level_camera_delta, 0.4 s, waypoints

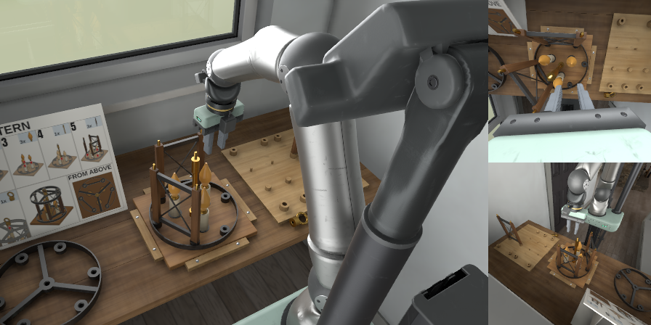R -5 696 824, -5 100 5, 78 1 63, 30. Camera 1719, 6 67 74, 100 -10 0

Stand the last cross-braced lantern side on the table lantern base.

R575495573498549498500
